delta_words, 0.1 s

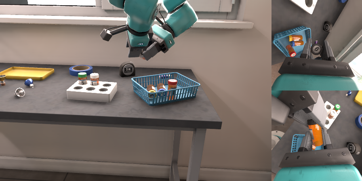R 31 169 761, -74 61 -29, -53 -26 80, 31. L -7 152 733, -16 76 63, -19 -65 73, 32. Camera 335, 1 38 92, 100 -2 0

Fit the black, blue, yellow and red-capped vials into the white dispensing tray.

R right 0 close 10 L right 0 close 12
